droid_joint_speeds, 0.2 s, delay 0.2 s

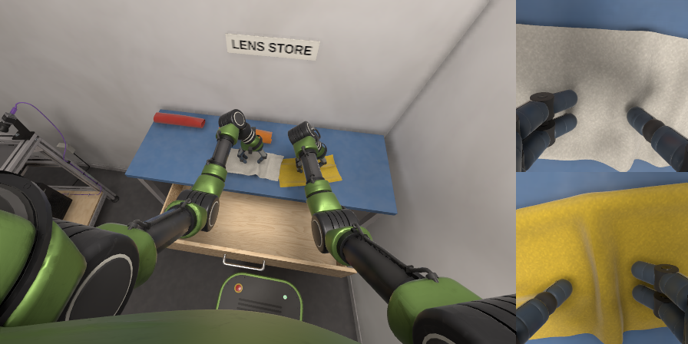R joints -17 29 63 -40 -94 -88, 635 -121 864, 0 1 -100, -23 97 1, 52, tips 0 -35 145, 12 34 147, -12 34 147. L joints -3 27 68 39 -92 95, 630 128 870, 0 1 -100, 0 -100 -1, 43, tips 0 31 145, 12 -30 146, -12 -29 146. Torso joints 680. Base. Camera 102 12 1670, 51 9 -86, 17 -99 0

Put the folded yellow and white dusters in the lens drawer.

[0.01, 0.00, -0.04, 0.00, 0.03, 0.02, 0.59, 0.000, 0.000, 0.000, 0.000, 0.000, 0.000, 0.000, 0.000, 0.000, -0.01, 0.01, -0.08, 0.00, 0.05, -0.03, 0.65, 0.000, 0.000, 0.000, 0.000, 0.000, 0.000, 0.000, 0.000, 0.000, 0.000, 0.000, 0.000, 0.00]
